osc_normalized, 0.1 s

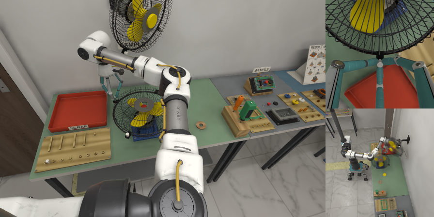R 644 4 984, -3 -7 -100, -55 83 -4, 8, tips 0 -10 198, 9 6 199, -9 5 199. Base. Camera -39 -154 1601, 69 -10 -72, -9 -99 6

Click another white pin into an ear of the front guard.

[0.000, 0.001, -0.010, 0.000, 0.000, 0.000, 0.92, 0.000, 0.000, 0.000, 0.000, 0.000, 0.000, 0.000, 0.000, 0.000, 0.000, 0.000, 0.000]
